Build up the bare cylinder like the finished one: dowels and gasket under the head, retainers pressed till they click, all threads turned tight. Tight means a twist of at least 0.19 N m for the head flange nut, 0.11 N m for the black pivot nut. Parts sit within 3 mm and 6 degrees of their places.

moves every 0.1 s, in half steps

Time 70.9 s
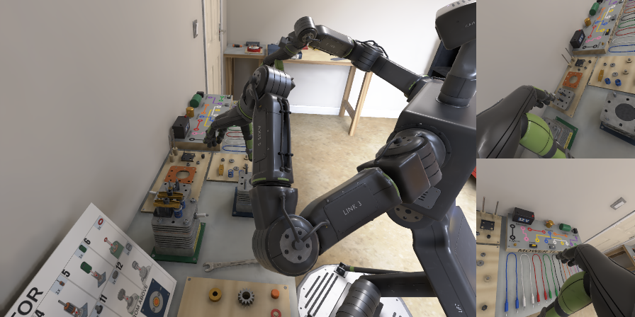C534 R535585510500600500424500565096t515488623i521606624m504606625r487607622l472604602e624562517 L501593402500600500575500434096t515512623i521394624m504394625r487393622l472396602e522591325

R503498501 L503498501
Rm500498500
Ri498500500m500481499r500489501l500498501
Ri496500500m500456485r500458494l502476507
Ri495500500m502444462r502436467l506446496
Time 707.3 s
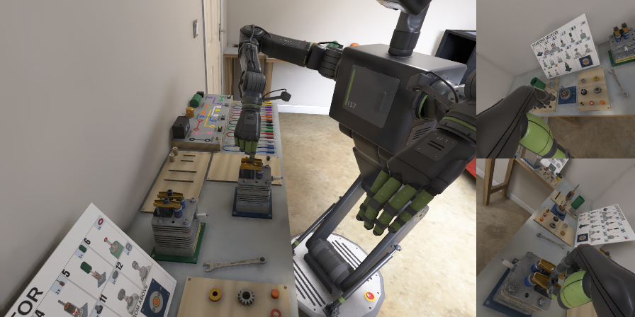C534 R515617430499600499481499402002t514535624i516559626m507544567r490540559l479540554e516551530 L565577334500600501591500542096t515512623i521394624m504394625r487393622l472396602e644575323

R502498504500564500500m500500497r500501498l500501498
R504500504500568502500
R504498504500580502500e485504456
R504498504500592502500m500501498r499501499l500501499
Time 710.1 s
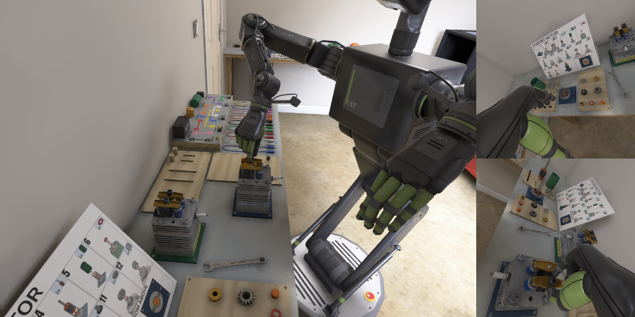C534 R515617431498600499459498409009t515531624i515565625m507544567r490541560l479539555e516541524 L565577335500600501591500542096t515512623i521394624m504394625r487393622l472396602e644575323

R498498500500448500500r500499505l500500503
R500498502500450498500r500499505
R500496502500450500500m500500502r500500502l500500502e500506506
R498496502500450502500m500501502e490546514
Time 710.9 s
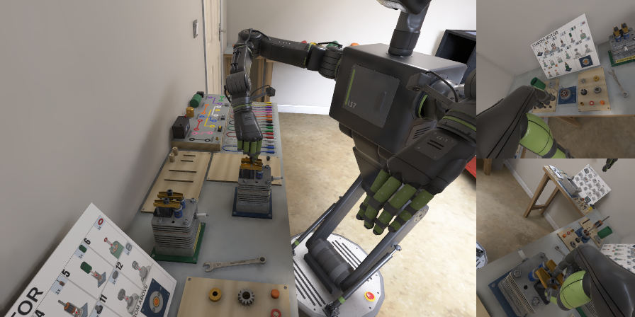C534 R515617430499600499538499407009t515530625i515564625m506544574r490540566l479539559e514554527 L565577335500600501591500542096t515512623i521394624m504394625r487393622l472396602e644575323

R502498502500410500500
R502498500500400500500
R502498500502400500500
R502498500502414500500
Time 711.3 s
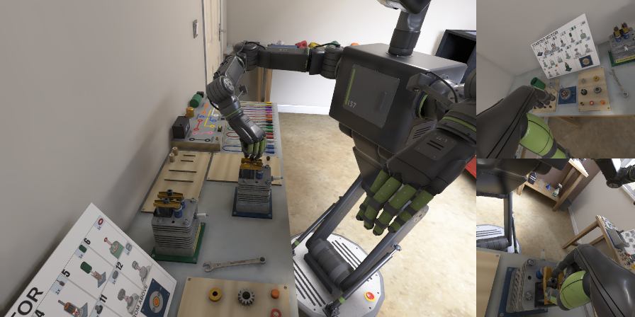C534 R515617430500600499590499455009t515530625i515564625m506543574r490540566l479539559e510562512 L565577334500600501591500542096t515512623i521394624m504394625r487393622l472396602e644575323

R500498502500434500500e496500438
R500498504500466502500
R500498504500490502500
hold
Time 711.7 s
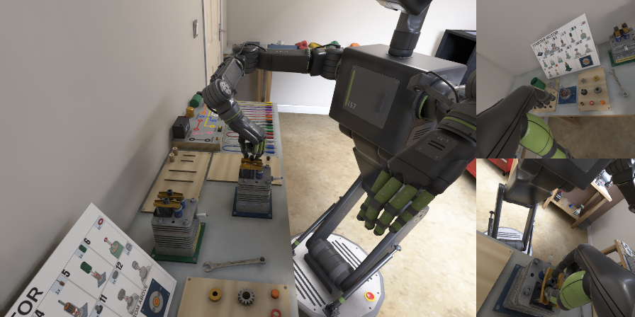C534 R515617430500600499597500477009t515530625i515564625m506543574r490540566l479539559e509562504 L565577334500600501591500542096t515512623i521394624m504394625r487393622l472396602e644575323

hold
R500500502500506500500t500506500i500495500
R502500500500512500500
Rt500506500i500494500
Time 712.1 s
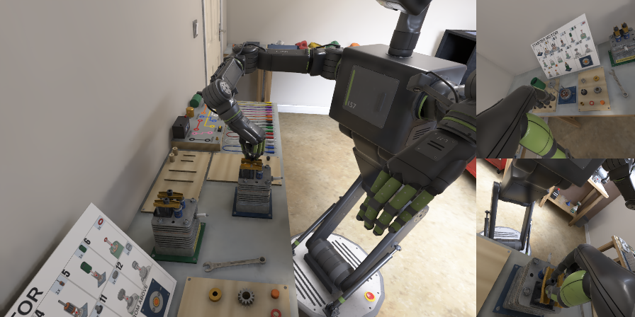C534 R515617430500600500596500472004t515534625i515561626m506543574r490540566l479539559e509562505 L565577334500600501591500542096t515512623i521394624m504394625r487393622l472396602e644575323

R502498504500508500500t500504500i500496500
R500498504500528500500t501507498i501494498m500500499r500500499
R500498504500554502500t502512496i502490496m500500497r500500497l500500498
R502498504500578502500t502516494i502486494e510492570
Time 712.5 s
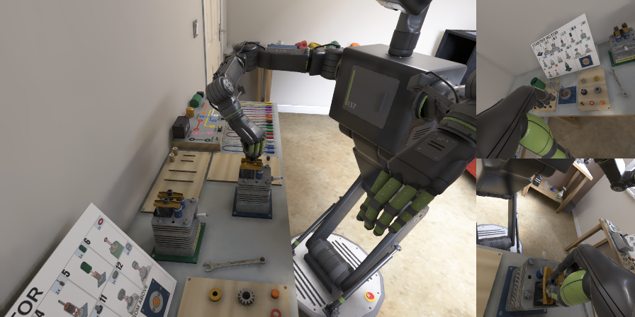C534 R515617430499600500584500445002t514535625i516559625m506544573r490540565l479539558e510562511 L565577334500600501591500542096t515512623i521394624m504394625r487393622l472396602e644575323

R502498506498594500500i502486495m500500497r500500497l501500497e517480580 Le498500500
R502498504496594500500t503516495i502485495m500500497r500500497
R502496504498588500500m500500497r500500497l501501498e520462557
R502496504498578500500t504515495m500500497r500500497l500500498
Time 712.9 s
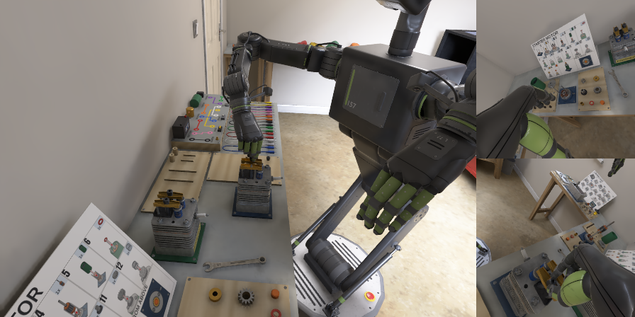C534 R515617430499600499531499405001t514536624i516560626m506544569r490540561l479540555e513556526 L565577335500600501591500542096t515512623i521394624m504394625r487393622l472396602e644575323

R502498502498570500500
R502498502500562500500m500500497r500500497l500500498e510456510
R502498502500560500500
R504498504500560500500
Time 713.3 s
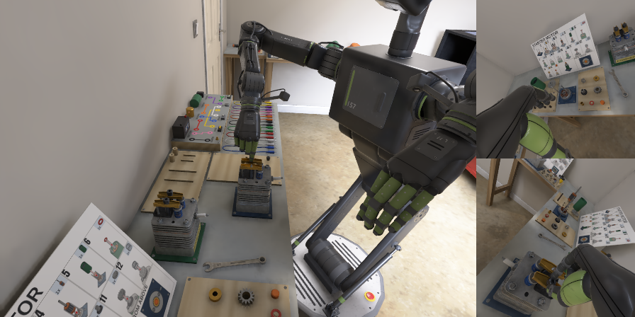C534 R515617430499600499485499401001t514536624i516559626m506544566r491540558l479540553e516548529 L565577334500600501591500542096t515512623i521394624m504394625r487393622l472396602e644575323

R504498504500560500500m500500497r499501498l500501498e498490490
R502498502500562500500
R504498502500572500500
R504498502500586500500m500501498r500502499l500501499
